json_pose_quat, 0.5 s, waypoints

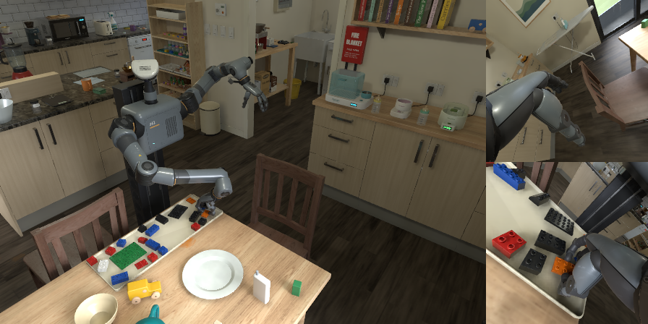R 485 -67 12, 0 0 -100, -100 -10 0, 14, tips 17 24 108, 26 66 109, 6 44 70, -13 41 61. L 432 378 432, 1 0 -100, -97 -26 -1, 96, tips 17 13 122, 29 -106 123, 6 -107 125, -18 -107 121. Base. Camera 1450 -943 1106, -54 66 -52, 77 64 0
{"right": {"position": [0.485, -0.067, 0.012], "rotation": [0.002, 0.741, -0.672, -0.001], "gripper": 0.014, "thumb": [0.017, 0.024, 0.108], "index": [0.026, 0.066, 0.109], "middle": [0.006, 0.044, 0.070], "ring": [-0.013, 0.041, 0.061]}, "left": {"position": [0.432, 0.378, 0.432], "rotation": [0.004, -0.792, 0.610, -0.003], "gripper": 0.096, "thumb": [0.017, 0.013, 0.122], "index": [0.029, -0.106, 0.123], "middle": [0.006, -0.107, 0.125], "ring": [-0.018, -0.107, 0.121]}, "base": [0.000, 0.000, 0.000]}

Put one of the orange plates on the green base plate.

{"right": {"position": [0.485, -0.067, 0.041], "rotation": [0.003, 0.740, -0.673, 0.000], "gripper": 0.000, "thumb": [0.017, 0.029, 0.106], "index": [0.025, 0.058, 0.106], "middle": [0.006, 0.044, 0.066], "ring": [-0.013, 0.042, 0.058]}, "left": {"rotation": [0.001, -0.792, 0.610, -0.001]}}
